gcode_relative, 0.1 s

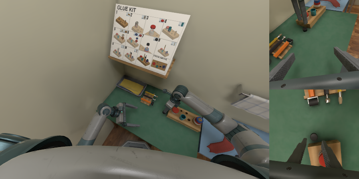R 464 -232 79, 1 2 -100, 75 -66 0, 48. L 364 14 119, 15 -75 -65, -98 -19 0, 127. Base. Head 6 54. Camera 126 7 800, 58 6 -81, 10 -100 0

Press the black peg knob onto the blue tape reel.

T1 G91 G1 X0.0 Y0.9 Z-7.8 A-0.4 B0.2 C0.3 S47.7
